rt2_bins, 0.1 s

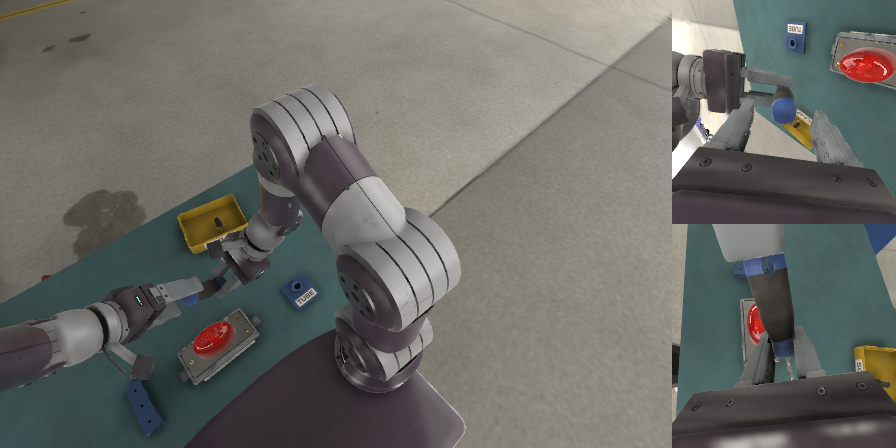R 378 -60 221, 21 67 -71, 96 1 29, 27. L 359 7 289, 19 -69 -70, 20 72 -66, 70. Base. Camera -4 -48 859, 43 -38 -82, -66 -75 0

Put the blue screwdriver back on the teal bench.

0 128 126 127 128 128 128 210 127 133 133 128 128 128 66 128 128 128
